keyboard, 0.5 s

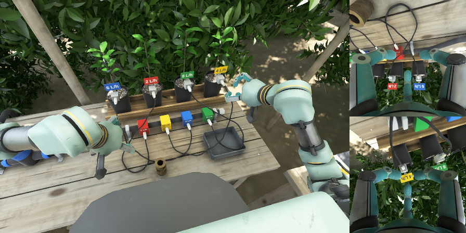R 233 433 479, -32 57 75, -77 -62 15, 30, tips 0 -23 133, 20 12 132, -20 11 133. L -186 464 268, 1 90 43, -85 24 -47, 56, tips 0 36 137, 31 -18 137, -31 -18 137. Base. Camera 636, 0 78 63, 100 0 0

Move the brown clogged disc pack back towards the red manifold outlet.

L> a107 r36 w28 i14 q9 l5
